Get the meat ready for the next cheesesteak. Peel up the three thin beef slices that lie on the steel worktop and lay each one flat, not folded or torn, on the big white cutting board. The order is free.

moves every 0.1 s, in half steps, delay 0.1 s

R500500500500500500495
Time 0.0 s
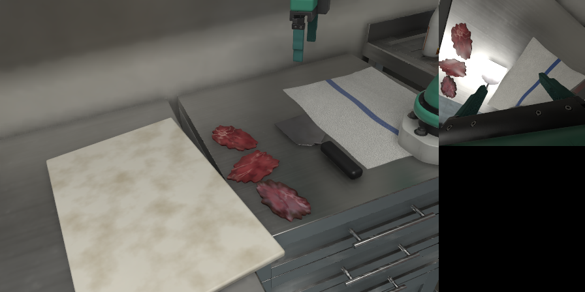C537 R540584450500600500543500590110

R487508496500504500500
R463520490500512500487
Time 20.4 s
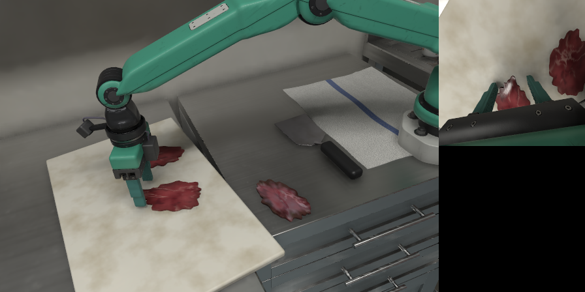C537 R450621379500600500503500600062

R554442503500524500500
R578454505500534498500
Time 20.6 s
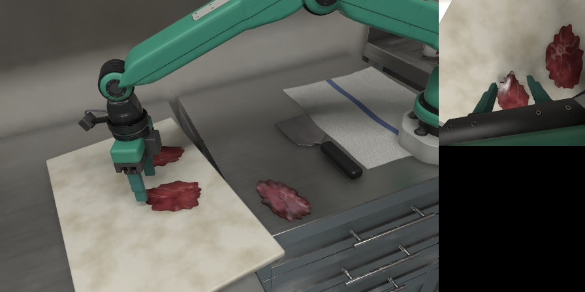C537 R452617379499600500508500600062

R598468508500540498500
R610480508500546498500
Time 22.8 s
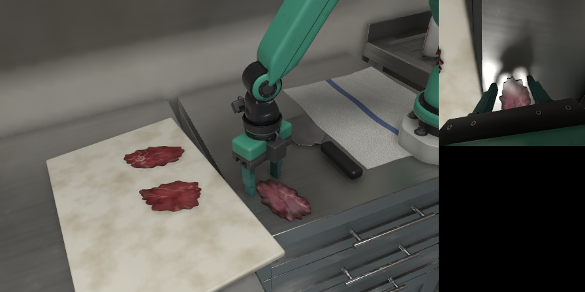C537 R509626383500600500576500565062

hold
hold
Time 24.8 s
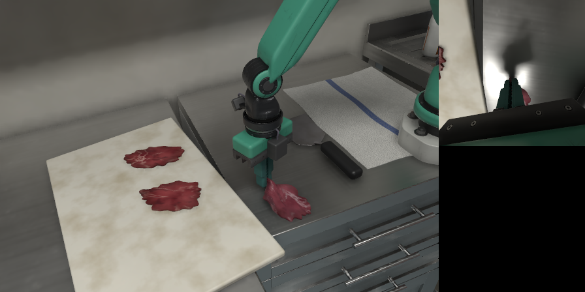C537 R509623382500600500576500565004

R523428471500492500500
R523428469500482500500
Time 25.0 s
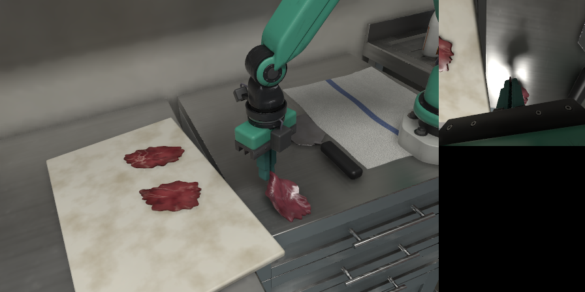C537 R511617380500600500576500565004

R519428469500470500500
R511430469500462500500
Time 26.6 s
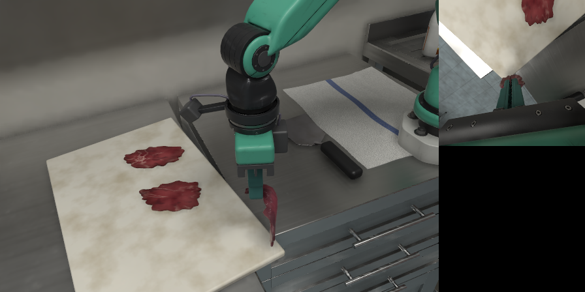C537 R503598349500600500504500600004

hold
hold
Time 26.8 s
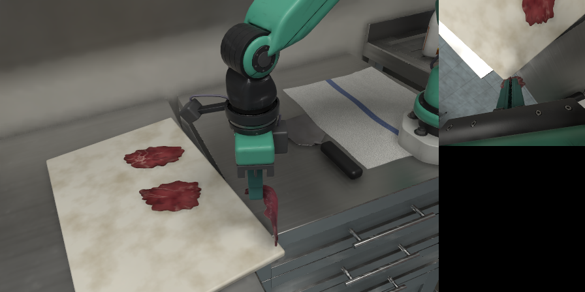C537 R503598349500600500504500600004

hold
R500500500500498500500
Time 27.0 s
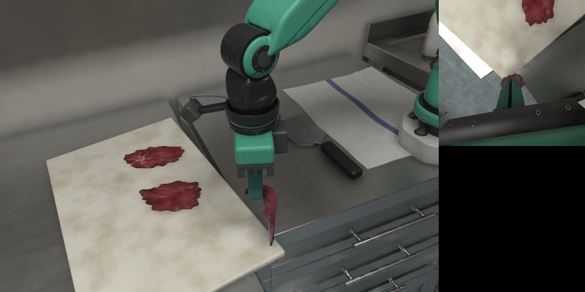C537 R503598349500600500504500600004

hold
hold
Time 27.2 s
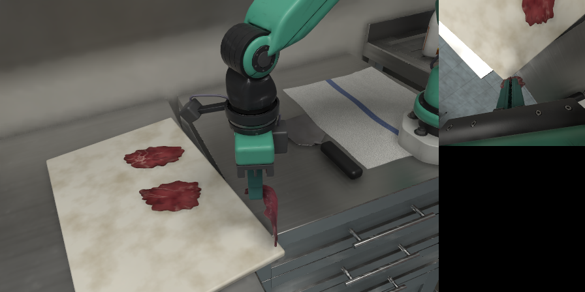C537 R503598349500600500503500600004

R478510500
R455520503
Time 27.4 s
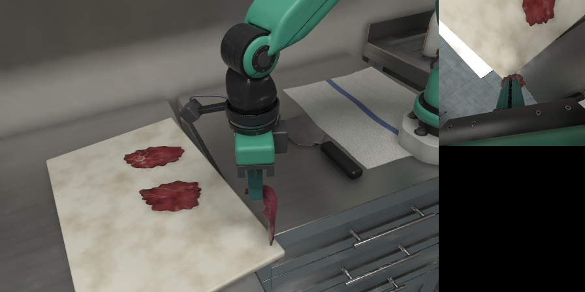C537 R503598349500600500503500600004

R435532503
R426536504
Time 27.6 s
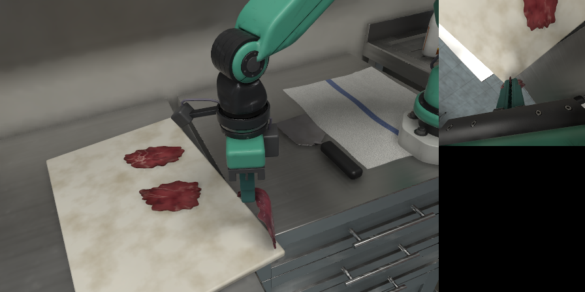C537 R499600349500600500503500600004

R422538503
R422536503
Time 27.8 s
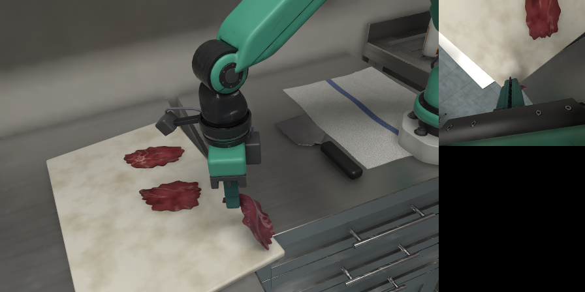C537 R492603349500600500503500600004

R423536501
R424538504
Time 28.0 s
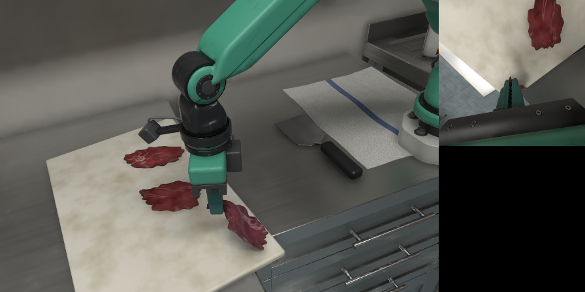C537 R486606350501600500503500600004

R427542502
R433544503
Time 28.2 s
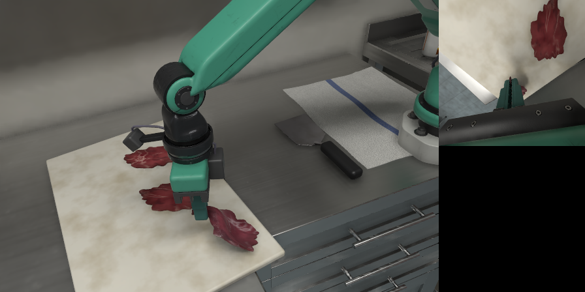C537 R481609350501600500503500600004

R439546502
R447546503
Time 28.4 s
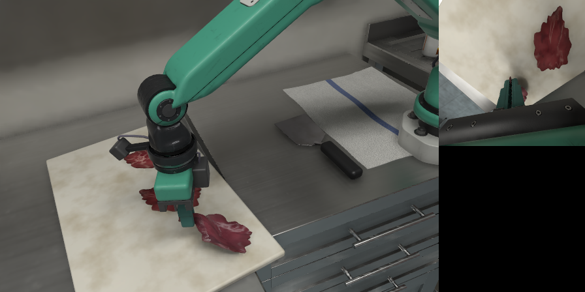C537 R475613350501600500503500600004

R453544500
R461538502500500502540
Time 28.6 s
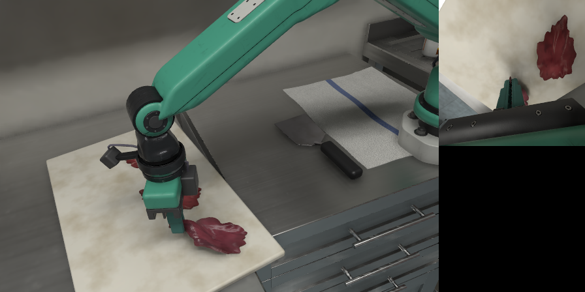C537 R469617350501600500503500600004

R473524502500500502540
R488512502500500502540
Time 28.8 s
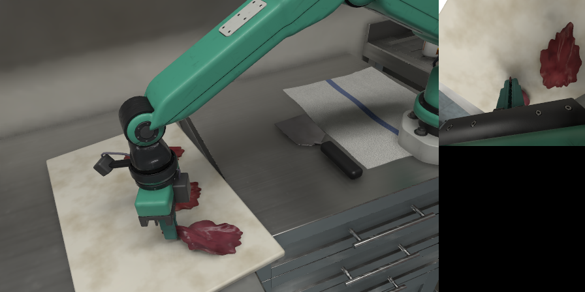C537 R466621350500600500503500600004

R496502499500500500540
R500502500500500500527
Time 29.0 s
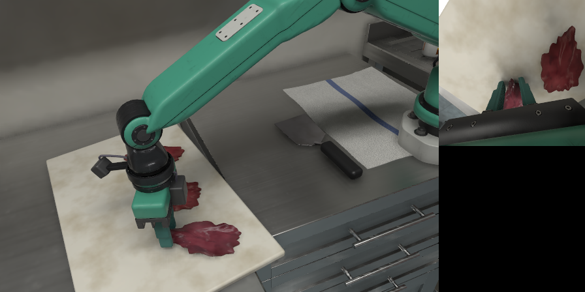C537 R465621350500600500503500600040

hold
R500500500
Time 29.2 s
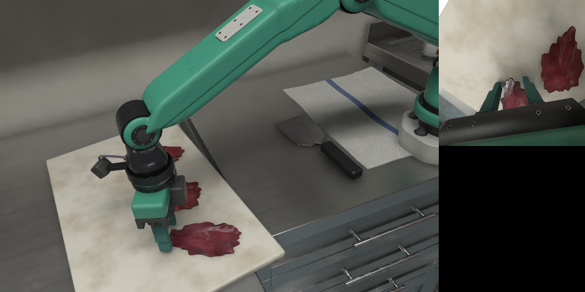C537 R465621350500600500503500600055

hold
hold
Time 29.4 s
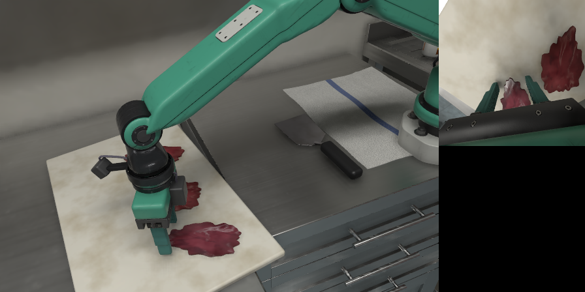C537 R465622350500600500503500600056

hold
R504476501500500500503
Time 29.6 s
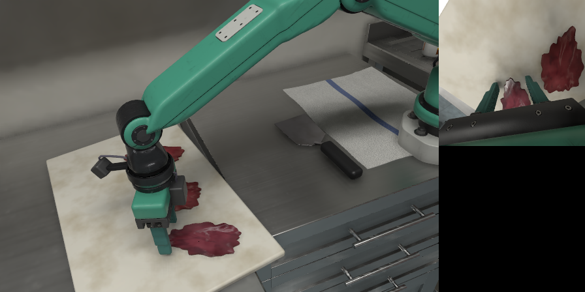C537 R465621350500600500503500600056

R510450504500500500532
R523422508
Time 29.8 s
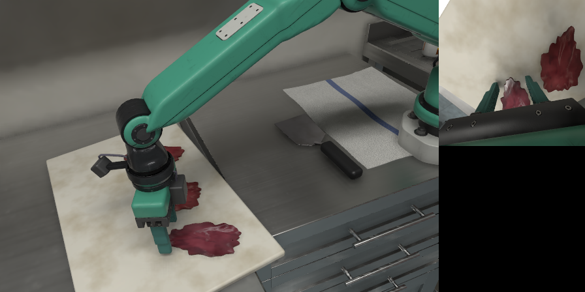C537 R465620351500600500503500600056

R538410514500500500540
R555406521500500500524
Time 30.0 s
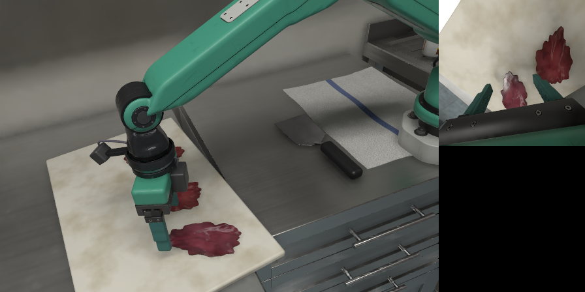C537 R467613351500600500503500600096

R566408527
R566418527
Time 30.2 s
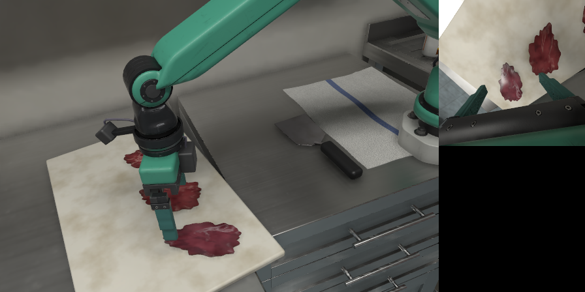C537 R470607352500600500503500600110

R559432524
R540456515
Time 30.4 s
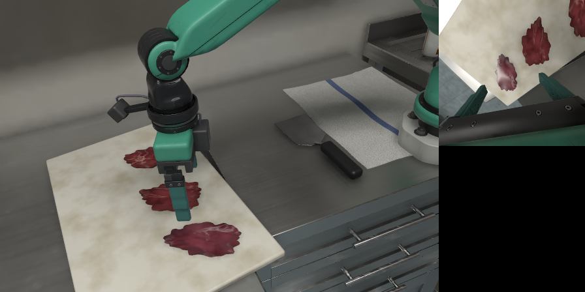C537 R477598355499600500503500600110

R521478508
hold
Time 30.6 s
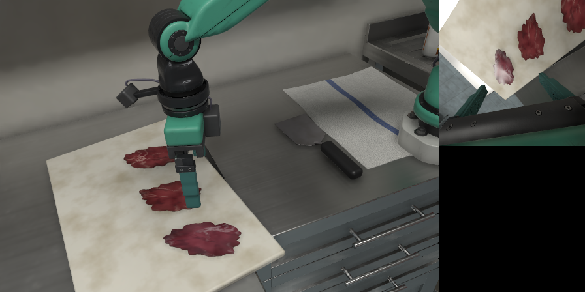C537 R481594357499600500503500600110

hold
hold
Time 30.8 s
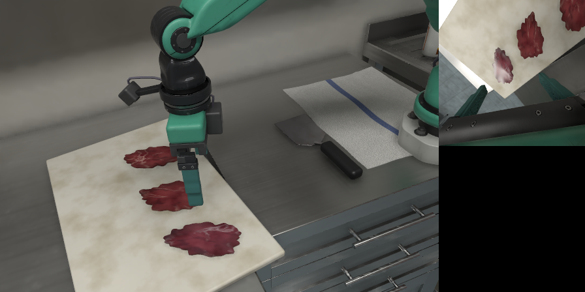C537 R481594357500600500503500600110

hold
hold
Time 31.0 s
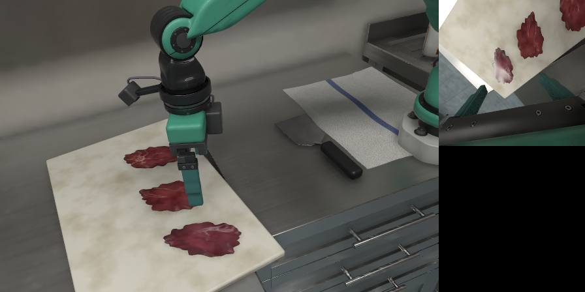C537 R481594357500600500503500600110

hold
hold
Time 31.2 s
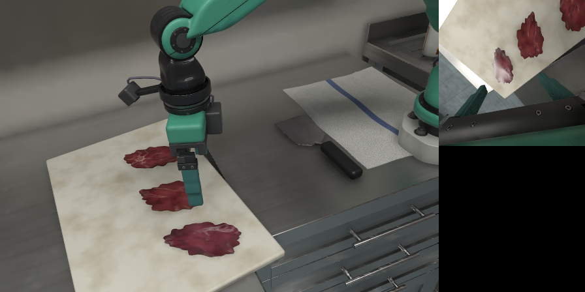C537 R481594357500600500503500600110

hold
hold
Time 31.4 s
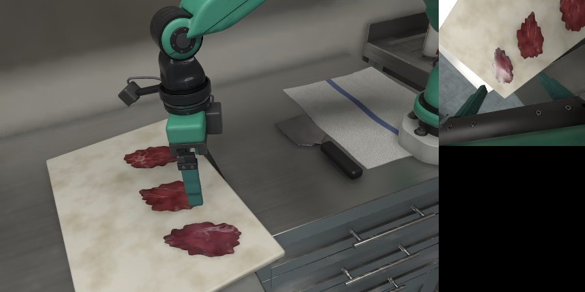C537 R481594357500600500503500600110

hold
hold
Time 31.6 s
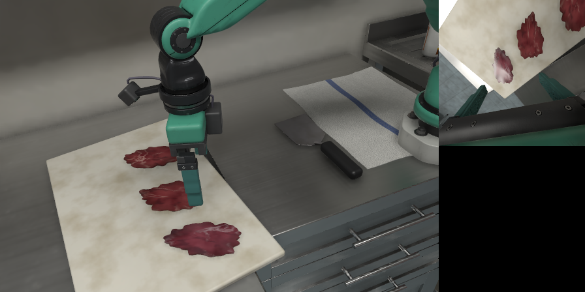C537 R481594357500600500503500600110

hold
hold
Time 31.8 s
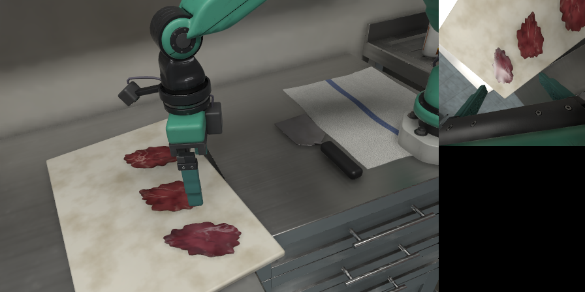C537 R481594357500600500503500600110

hold
hold
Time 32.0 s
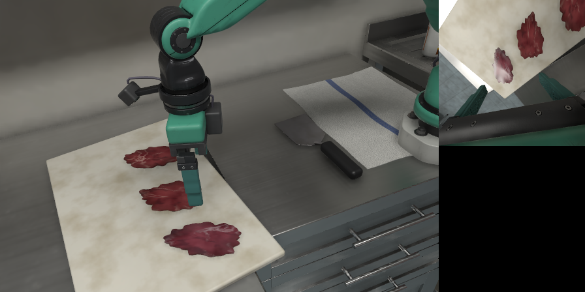C537 R481594357500600500503500600110

done
